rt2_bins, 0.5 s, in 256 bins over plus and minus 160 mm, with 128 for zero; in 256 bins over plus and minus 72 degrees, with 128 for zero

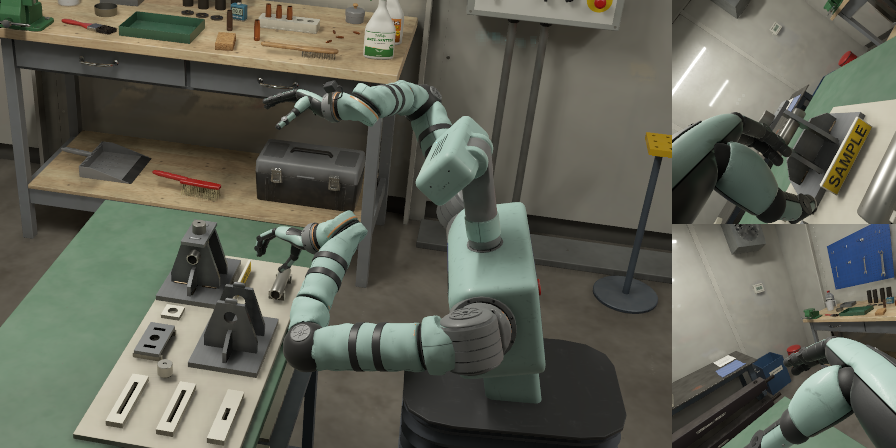R 531 -267 403, 85 32 -41, 40 -91 11, 81, tips 13 -10 103, 18 89 104, 3 90 105. L 507 -139 122, 45 -4 -89, -81 40 -43, 43, tips 13 -12 104, 17 -67 105, 3 -67 105. Base. Camera 269 1644 1241, 5 -87 -49, -99 -9 6

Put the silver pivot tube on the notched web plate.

0 128 128 128 128 128 128 0 128 128 128 128 128 128 128 128 128 118 93 95 115 134 155 118 128 128 128 128 128 128 128 128 128 128 128 128
